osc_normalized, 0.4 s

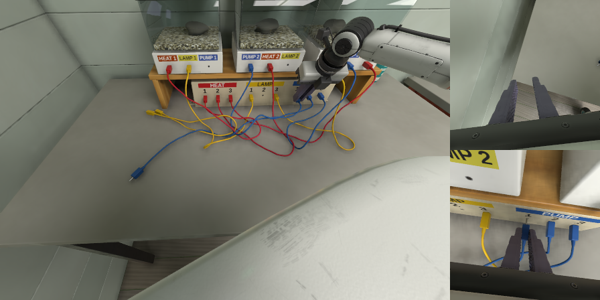R 495 -536 62, 42 -19 -89, -42 -91 0, 13. L 416 380 215, 38 0 -93, 0 -100 0, 30. Base. Head -27 51. Camera 137 -34 416, 56 -29 -78, -45 -89 0

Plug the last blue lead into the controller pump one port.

[0.061, -0.032, 0.000, -0.002, -0.029, 0.011, 1.00, 0.000, 0.000, 0.000, 0.000, 0.000, 0.000, 0.52, 0.000, 0.000, 0.000, 0.000, 0.000]
